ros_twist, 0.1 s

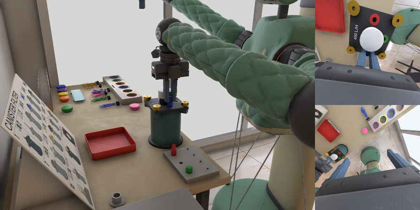R 609 -122 458, 0 0 -100, -9 -100 0, 110. L 546 242 179, 0 0 -100, -98 -22 0, 12. Base. Camera 674 1056 481, -10 -92 -37, -99 11 -1

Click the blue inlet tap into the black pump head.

right_twist: {linear: {x: 0.000, y: 0.000, z: 0.000}, angular: {x: 0.00, y: 0.00, z: 0.00}}
right_gripper: {position: 0.110}
left_twist: {linear: {x: 0.000, y: 0.000, z: 0.000}, angular: {x: 0.00, y: 0.00, z: 0.00}}
left_gripper: {position: 0.027}
cmd_vel: {linear: {x: 0.000, y: 0.000}, angular: {z: 0.00}}
